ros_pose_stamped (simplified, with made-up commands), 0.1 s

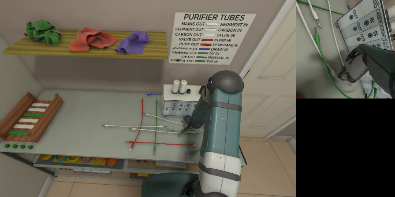R 525 -102 858, -3 -32 -95, 96 24 -12, 11, tips 18 29 107, 18 65 108, 6 43 74. Base. Head 2 48. Camera 19 176 1710, 67 2 -74, 4 -100 0
pose: {position: {x: 0.5245, y: -0.1017, z: 0.8578}, orientation: {x: 0.600, y: 0.783, z: -0.141, w: 0.086}}
gripper: {position: 0.0106}
thumb: {thumb_x: 0.0179, thumb_y: 0.0287, thumb_z: 0.1065}
index: {index_x: 0.0176, index_y: 0.0652, index_z: 0.1076}
middle: {middle_x: 0.0062, middle_y: 0.0435, middle_z: 0.0742}
base: {forward: 0.0000, left: 0.0000, turn_left: 0.000}
head: {pan: 0.036, tilt: 0.839}

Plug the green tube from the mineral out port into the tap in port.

pose: {position: {x: 0.5105, y: -0.0653, z: 0.8460}, orientation: {x: 0.691, y: 0.719, z: -0.061, w: 0.042}}
gripper: {position: 0.0107}
thumb: {thumb_x: 0.0170, thumb_y: 0.0278, thumb_z: 0.1067}
index: {index_x: 0.0176, index_y: 0.0646, index_z: 0.1075}
middle: {middle_x: 0.0062, middle_y: 0.0436, middle_z: 0.0744}
